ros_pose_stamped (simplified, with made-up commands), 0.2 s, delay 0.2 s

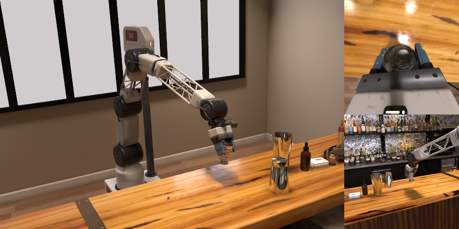R 922 153 146, 49 1 -87, 26 -96 14, 58. Camera 2120 -664 719, -87 41 -27, 44 90 -5
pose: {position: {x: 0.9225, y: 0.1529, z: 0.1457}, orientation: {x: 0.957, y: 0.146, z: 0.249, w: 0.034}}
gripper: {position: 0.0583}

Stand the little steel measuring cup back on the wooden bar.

pose: {position: {x: 0.9061, y: 0.0551, z: 0.1041}, orientation: {x: 0.954, y: 0.015, z: 0.300, w: -0.005}}
gripper: {position: 0.0485}
